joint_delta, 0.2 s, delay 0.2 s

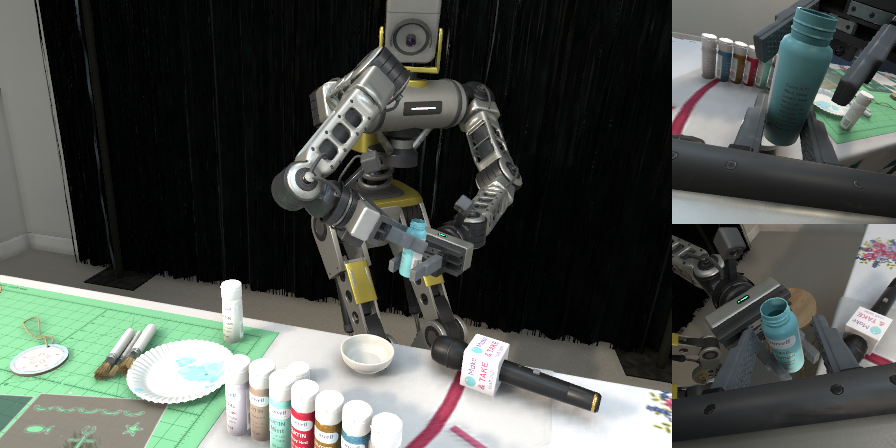R joints 110 9 130 74 92 109 -144, 500 -322 188, 23 86 -45, 97 -26 0, 56. L joints 55 -19 -71 45 -45 13 -86, 502 -328 136, 30 -95 -7, -95 -31 7, 31. Torso joints 324. Camera 1096 -808 481, -81 47 -34, 49 87 3

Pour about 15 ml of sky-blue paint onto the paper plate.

R494472518521516479496496 L502501498502500498502495
